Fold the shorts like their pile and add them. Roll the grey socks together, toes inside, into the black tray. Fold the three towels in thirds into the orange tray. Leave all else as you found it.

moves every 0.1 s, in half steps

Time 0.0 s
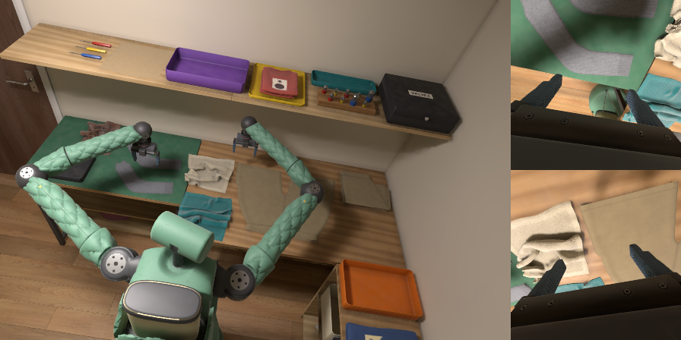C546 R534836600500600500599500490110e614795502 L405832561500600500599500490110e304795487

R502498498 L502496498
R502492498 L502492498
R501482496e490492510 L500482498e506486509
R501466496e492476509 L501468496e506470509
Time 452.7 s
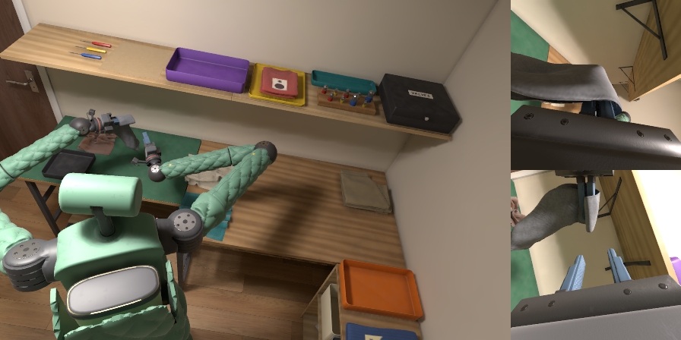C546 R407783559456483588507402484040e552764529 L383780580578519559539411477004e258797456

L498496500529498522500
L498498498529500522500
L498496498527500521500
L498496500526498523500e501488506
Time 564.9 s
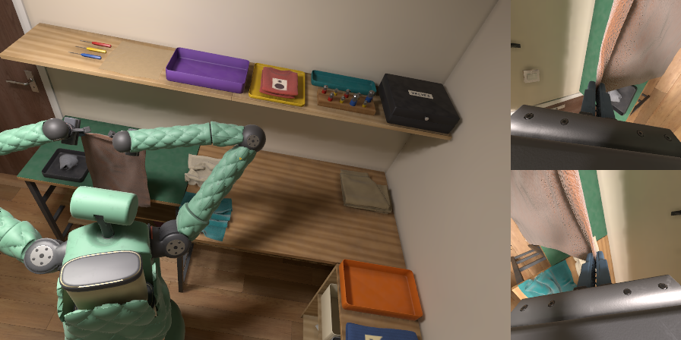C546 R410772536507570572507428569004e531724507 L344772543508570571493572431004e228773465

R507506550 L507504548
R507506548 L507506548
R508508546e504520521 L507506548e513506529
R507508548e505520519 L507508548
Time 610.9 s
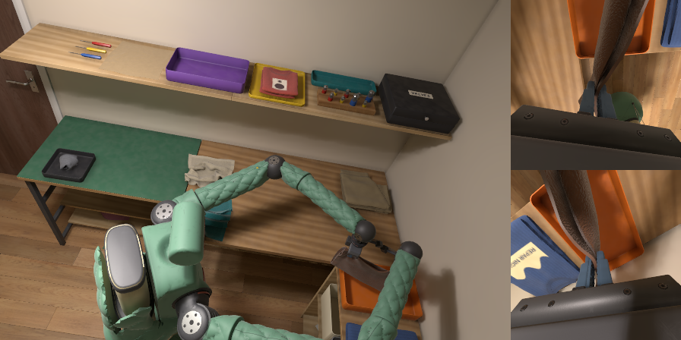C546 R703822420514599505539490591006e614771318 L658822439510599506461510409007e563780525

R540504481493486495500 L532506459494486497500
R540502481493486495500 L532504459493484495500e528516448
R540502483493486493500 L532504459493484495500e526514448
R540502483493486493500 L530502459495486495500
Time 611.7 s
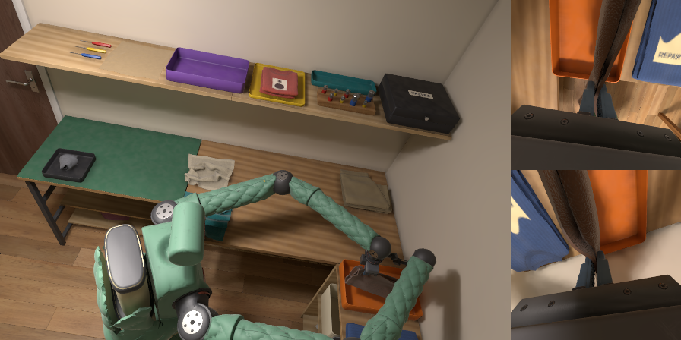C546 R722825411522598499519497598006e617774323 L673825421514599500481503402007e572784506

R536502484495486495500e514516533 L527502462495488495500e519516441
R529500485495488495500 L522500468494488497500
R520498492495492495500 L514498478496492497500
R511498496497496495500 L508498489498494498500
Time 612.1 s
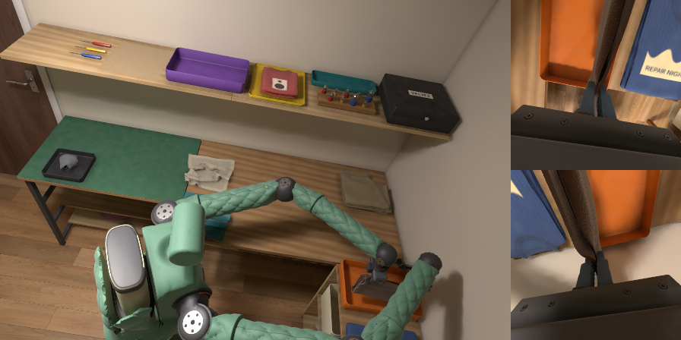C546 R729826408525597498511500599006e618775326 L679826414516599499489500401007e574784498

L501498496
R498496500
hold
hold
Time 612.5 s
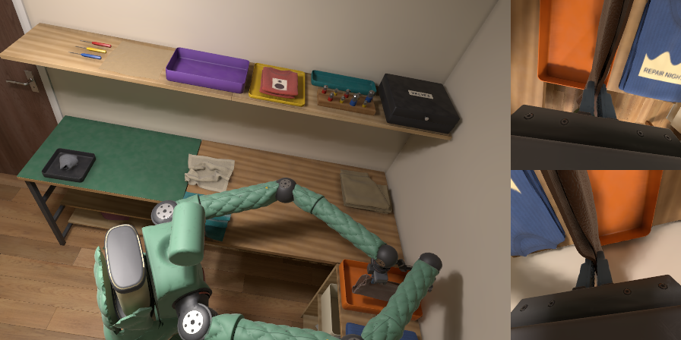C546 R729826408526597497511500599006e618775326 L680826413517599499490500401007e575785497

R498496502
hold
hold
hold
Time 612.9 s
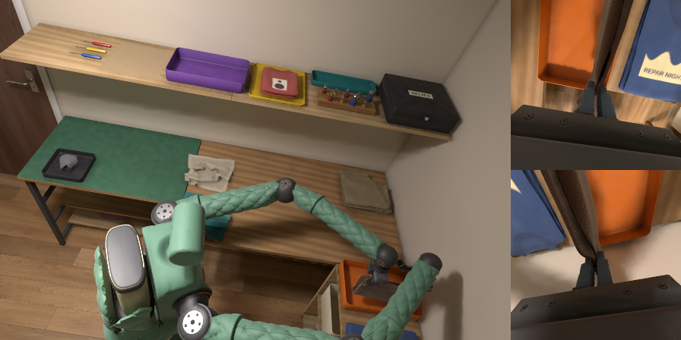C546 R730826408526597497511500599006e618775326 L680827413517599499490500401007e575785497

hold
hold
hold
hold
hold
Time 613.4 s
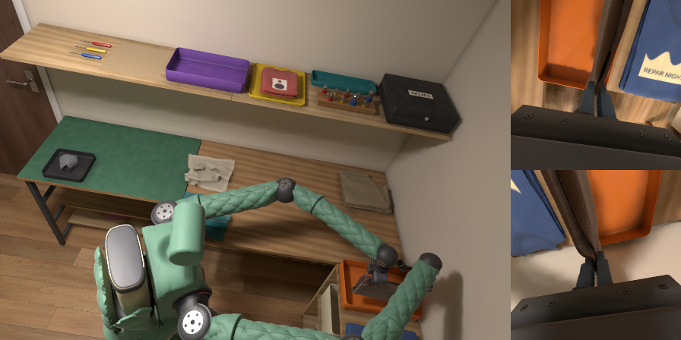C546 R730826408526597497511500599006e618775326 L680827413517599499490500401007e575785497

hold
hold
R498498498 L496498497
R499502494 L497502493498500502500
R500508490498498502500 L498508489
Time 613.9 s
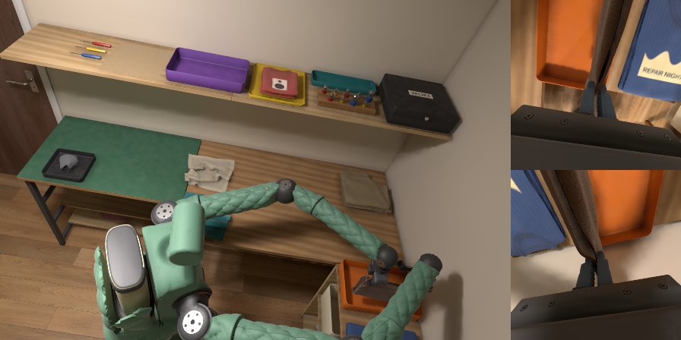C546 R730827407526597497510500599006e618775325 L680827412516599498490499401007e575785496

R501514486 L499514486497500504500
R501518484498500502500 L499520484497500506500
R501520482497502504500 L501522484497498506500
R501522486495500503500 L501522486497498506500
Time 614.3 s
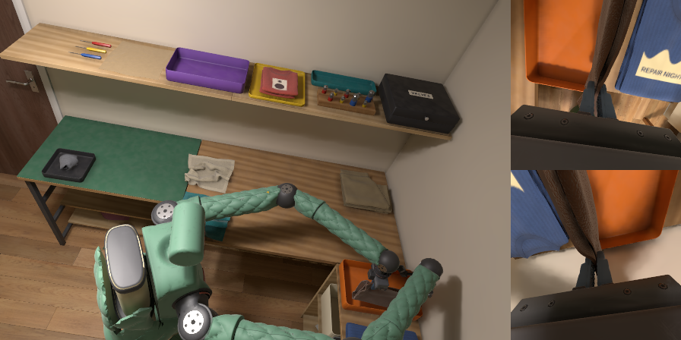C546 R730832403523597496511502599006e619778325 L681832409513599496490498401007e577789493

R500522490495500503500 L498522489497500506500
R500522492e514522525 L497522493497500506500
R499522494498500502500e513520527 L497522495497500506500e509526473
R498522498495500503500 L496522497497500504500
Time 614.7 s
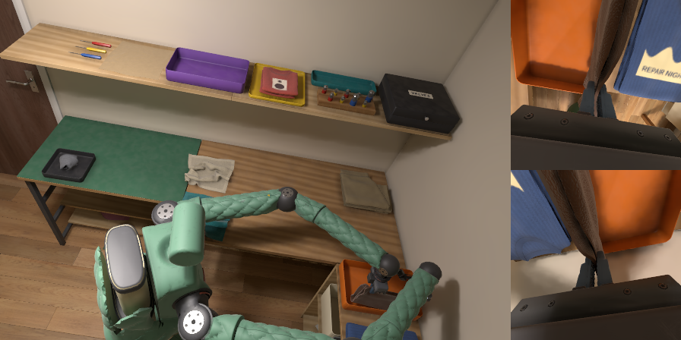C546 R731838401521598493511504599006e619780325 L681838407509599494489495401007e578793490

R498522502 L496522501495500503500
R497522507496500501500 L497524506
R498522510496500501500 L498524510495500503500
R497522514496500501500 L498522512
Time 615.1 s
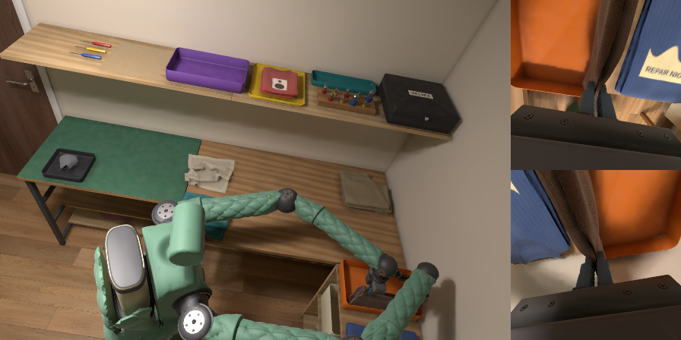C546 R731844403519598491511507599006e621782327 L681844408506599492489492401007e578797492

R499520514496500501500 L497520516496500501500
R499516518496502501500 L496518520496500501500
R500514522496502501500 L499516526495498503500
R500514531496500501500 L501514529495498503500
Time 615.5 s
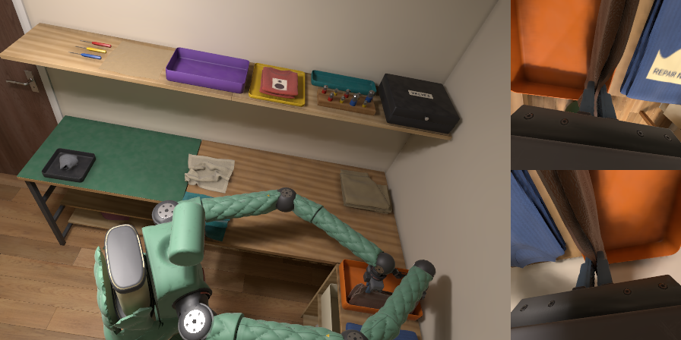C546 R732848406518598488512510599006e622784332 L682848412505599489489490401007e578800496

R500514533496500501500e516522564 L500512533496500501500
R500514533494500501500 L500514535496500501500
R500512535494500501500 L500514535494500501500e503522507
R500516531496502501500 L498516532
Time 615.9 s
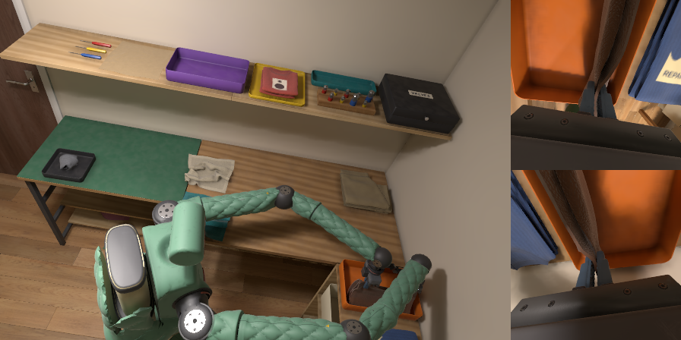C546 R732853415516598485512513598006e624786341 L683853419504599486489486402007e577803501

R501518529496502501500 L500516531496500501500
R501518527496500501500 L499518526495500503500
R499518528496500501500 L499520526496500501500
R499520526496500501500 L499520528496500501500
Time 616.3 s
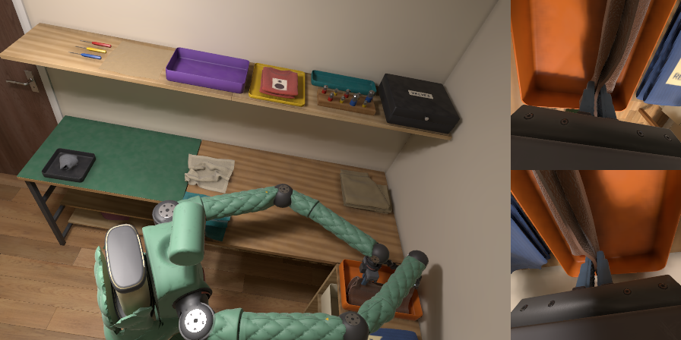C546 R733857420514597482513516598006e625789349 L683858425503599483489484402007e576807506

R499520528496500501500 L499520528496500501500
R501520527494500499500 L501520527496500501500
R500520524496500499500e508534565 L500522524496500501500
R500522524496500501500e505536570 L499522526496500501500
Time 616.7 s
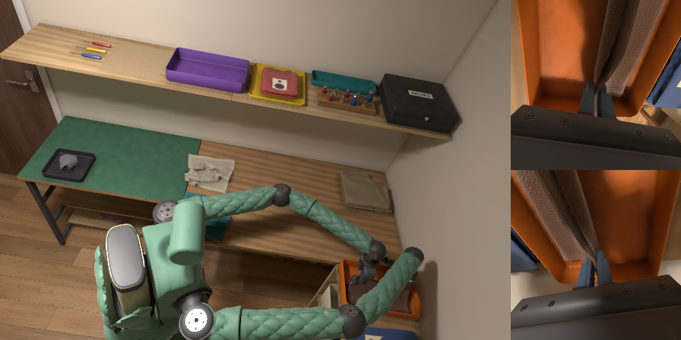C546 R734862426514597480513518598006e626792357 L684863430502598481489481402007e575811510

R500522522496502501500 L499522526496500501500
R499524526496502501500 L500522524496500501500
R500524522496500501500 L500524524496500501500
R498524522496500501500 L498526524496500501500
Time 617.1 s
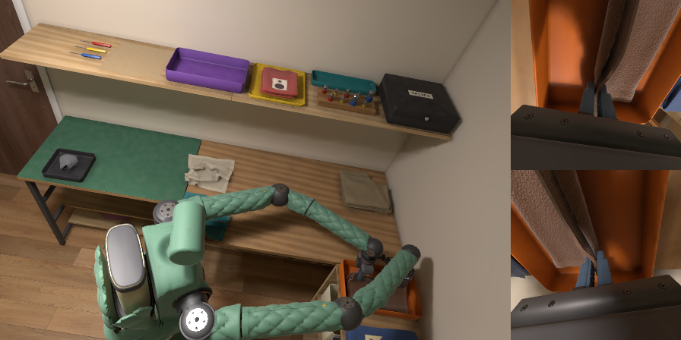C546 R734869431512597477513521597006e627797365 L684869436501598478489478403007e575815514

R498524520496500499500 L498526522496500499500
R498522522496500499500 L498522520496500499500
R499520518496500501500 L499520518496500501500e501522492
R498512512 L498514512e506518489
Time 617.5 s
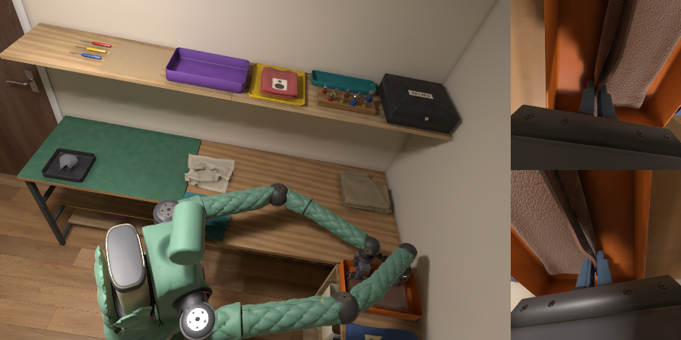C546 R735875436511596475513523596006e627802372 L685875441501597476489476403007e573819517

R497506506 L497504507
L496500501
hold
hold
hold
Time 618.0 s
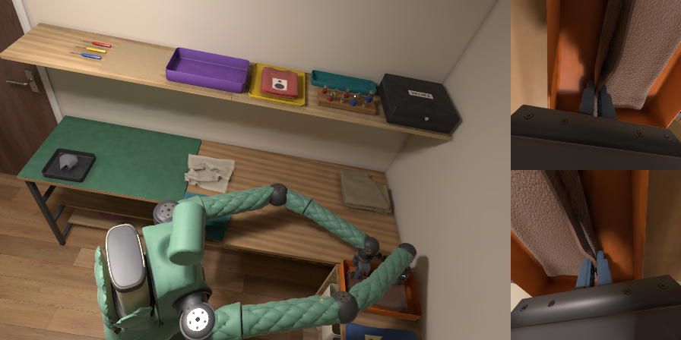C546 R735875436511596475513523596006e627803373 L685876441501597476489476403007e573819517

R496498501498500500540 L498498502500500500539
L498496502
R496496499
L496496501498500500500
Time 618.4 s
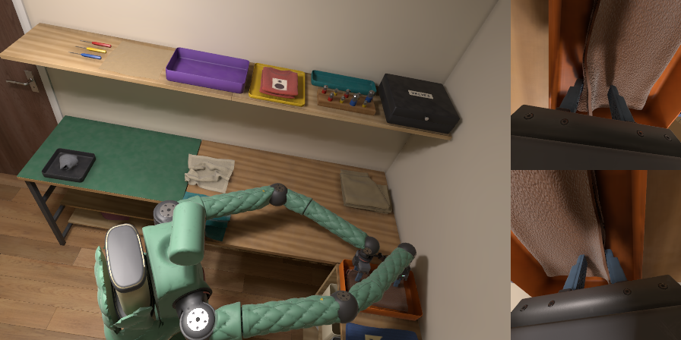C546 R735876436511596475513524596043e627803374 L685876441501597476489476403046e573819517

hold
hold
hold
R496496501 L498496502
R495494503 L499496504
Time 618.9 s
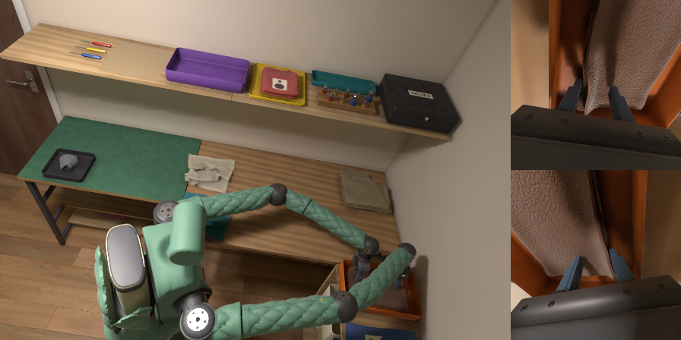C546 R735876436511596474513524596046e627803374 L685876441501597475489476404046e573820517

R497494506 L499494506
R497494507e495526548 L497494507
R497494507 L496492509
R497488507 L499490508
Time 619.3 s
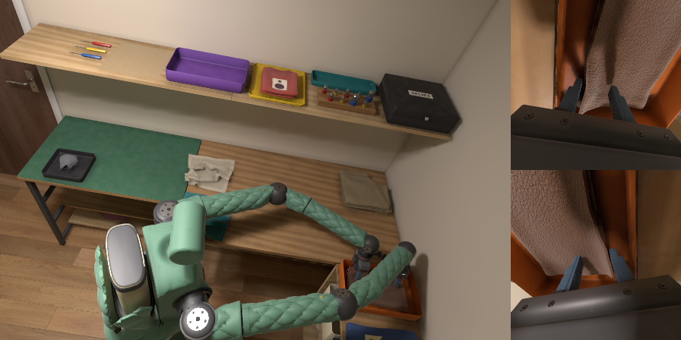C546 R735875437511596474513524596046e627802376 L685875443501597475489476404046e573819518

R497484506502500498500 L499486508504500499500
R497476504506500499500 L497476506506500499500
R497466504508500500500 L495466503506500499500
R497458504506498499500 L495460505506500499500
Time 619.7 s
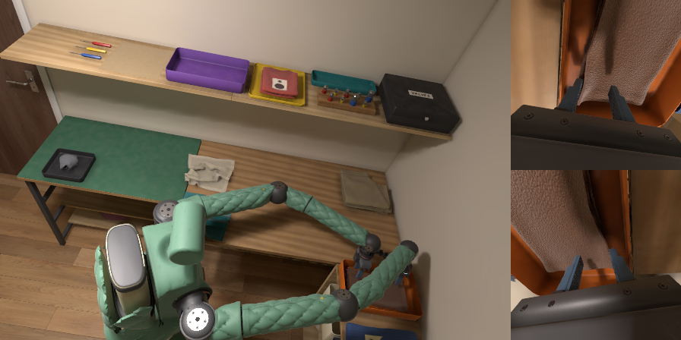C546 R735870439511597479513520597046e627801374 L685870444501598479489480403046e573816518

R497454504506498499500 L497456506508500500500
R497456504509500498500 L497456506508498500500
R498458502511500498500 L494458501508498500500
R496460497510498500500e499504516 L492460500511500498500
